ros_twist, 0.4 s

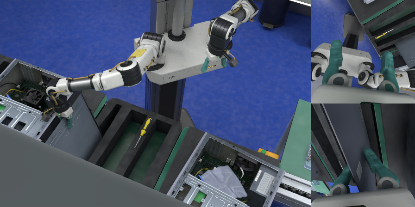R 235 -635 1050, 35 6 -93, -68 -67 -30, 1. L 399 -64 1392, 0 0 -100, 0 -100 0, 72. Camera 1286 -686 2534, -55 24 -80, 36 93 3

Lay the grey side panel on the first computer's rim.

right_twist: {linear: {x: 0.027, y: 0.031, z: 0.119}, angular: {x: -0.11, y: 0.11, z: 0.01}}
right_gripper: {position: 0.000}
left_twist: {linear: {x: 0.000, y: 0.000, z: 0.000}, angular: {x: 0.00, y: 0.00, z: 0.00}}
left_gripper: {position: 0.072}
